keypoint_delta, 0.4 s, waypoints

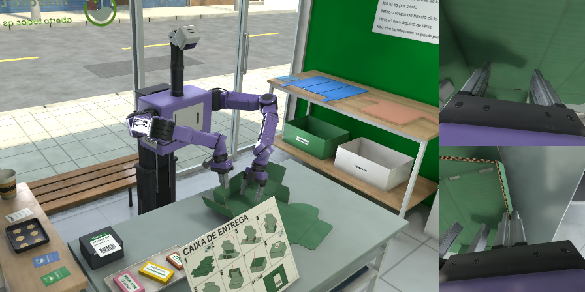R 72 937 1512, 20 97 -16, -77 26 58, 2. L 185 955 1466, -20 95 -23, 75 0 -67, 72. Base. Camera 1001, 2 44 90, 100 -5 0

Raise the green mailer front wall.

R499502508486504505495500502 L573425507529513520498501547
